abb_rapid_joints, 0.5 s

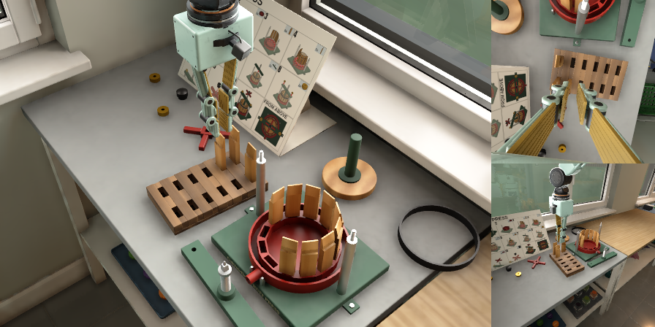R joints -21 44 92 -1 45 116, 811 294 172, -1 -2 -100, -100 8 1, 17. Torso joints 158. Base. Camera 319 -409 906, 44 55 -71, 78 -63 -1
MoveAbsJ [-21.0,44.1,92.4,-1.3,44.6,116.5], vmax, fine, tool0;
g_MoveTo 17.0;
Set_torso [158.1];
Set_base [0.0,0.0,0.0];

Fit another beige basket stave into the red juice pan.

MoveAbsJ [-21.4,45.7,91.7,-0.2,42.6,118.1], vmax, fine, tool0;
Set_base [0.1,-0.2,0.0];
